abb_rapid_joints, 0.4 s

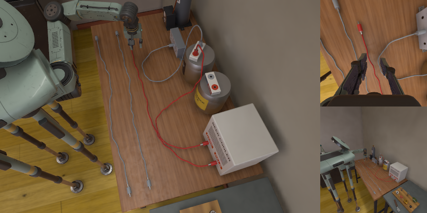R joints -70 105 73 117 -104 -99 -103, 648 86 139, 9 10 -99, 80 -60 2, 36. Torso joints 555. Base. Camera 279 -676 1100, 24 36 -90, 82 -57 -1
MoveAbsJ [-70.5,105.2,72.5,116.7,-104.0,-98.9,-102.5], vmax, fine, tool0;
g_MoveTo 35.8;
Set_torso [555.3];
Set_base [0.0,0.0,0.0];

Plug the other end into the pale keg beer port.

MoveAbsJ [-77.3,101.5,78.6,110.7,-98.0,-97.8,-101.5], vmax, fine, tool0;
Set_base [0.1,0.0,0.0];
